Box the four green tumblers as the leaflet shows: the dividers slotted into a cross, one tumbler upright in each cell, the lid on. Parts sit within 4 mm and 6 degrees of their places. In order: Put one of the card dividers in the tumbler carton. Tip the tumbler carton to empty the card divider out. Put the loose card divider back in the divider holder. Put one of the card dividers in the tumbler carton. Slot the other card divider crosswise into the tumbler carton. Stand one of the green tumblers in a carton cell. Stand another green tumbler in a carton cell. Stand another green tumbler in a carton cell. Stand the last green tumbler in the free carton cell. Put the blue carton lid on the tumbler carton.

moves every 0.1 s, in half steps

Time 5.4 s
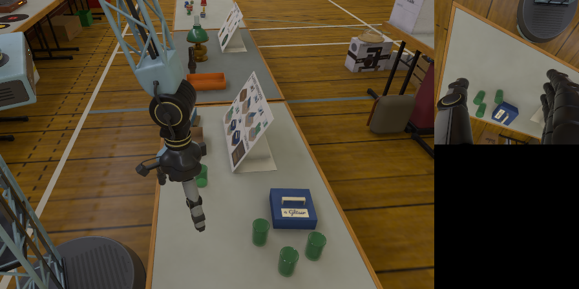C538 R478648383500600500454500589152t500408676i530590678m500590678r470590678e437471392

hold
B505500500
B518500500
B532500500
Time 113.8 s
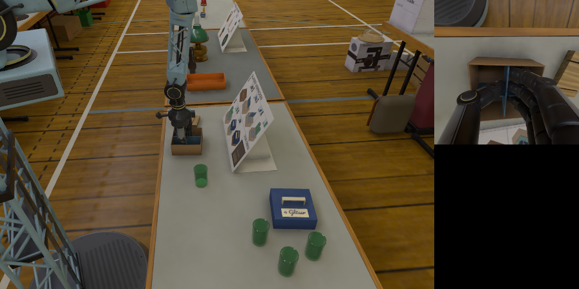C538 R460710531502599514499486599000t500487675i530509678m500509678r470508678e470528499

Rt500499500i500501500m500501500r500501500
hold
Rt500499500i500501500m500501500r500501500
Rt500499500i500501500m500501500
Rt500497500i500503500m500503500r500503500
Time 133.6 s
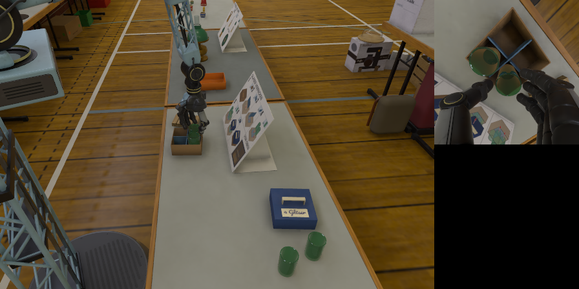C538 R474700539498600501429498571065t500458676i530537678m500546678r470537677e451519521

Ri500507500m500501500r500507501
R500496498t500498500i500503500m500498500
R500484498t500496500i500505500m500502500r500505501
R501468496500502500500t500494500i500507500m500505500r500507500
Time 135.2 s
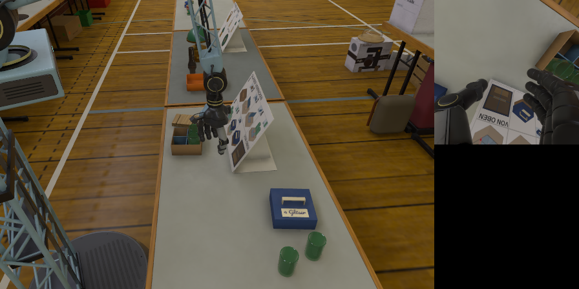C538 R497686491498600501453498588079t500448676i530550678m500550678r470550678e471505481

R549500399498514500500e529504422
R550500397498514500500e527506424
R548500397500516500500e522506425
R548498397500516500500
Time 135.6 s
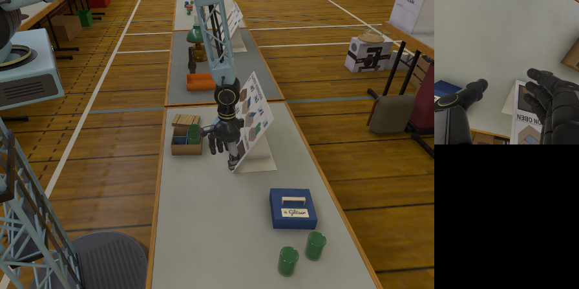C538 R509686466499600501464499593079t500448676i530550678m500550678r470550678e477506465

R547500399500514500500
R549500399500514500500
R550500397498514498500
R550500397498516498500
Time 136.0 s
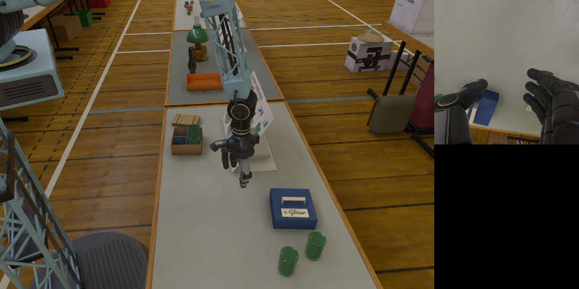C538 R519686444499600501474499597079t500448676i530550678m500550678r470550678e480508449

R547500399500516500500
R547500399500514500500e509518441
R548498397498514498500e508520447
R549498399498514498500e506522446
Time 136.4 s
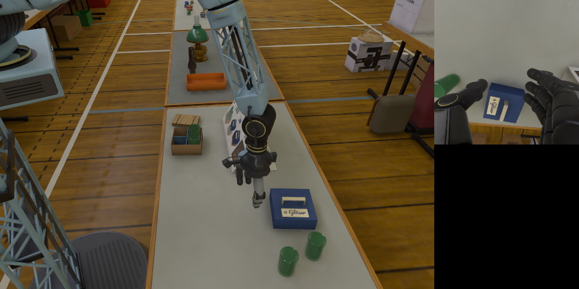C538 R529686422500600501485499599079t500448676i530550678m500550678r470550678e482512436

R547500399500516500500e506530444
R550500397500516500500
R550500397498514498500
R547500399498514498500
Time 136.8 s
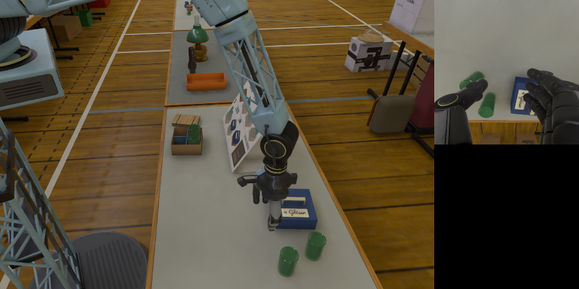C538 R540686400500600500496500600079t500448676i530550678m500550678r470550678e483519424

R545502403500514500500
R544508408500512500500e502546458
R537514423498510498500
R529518444498510498500
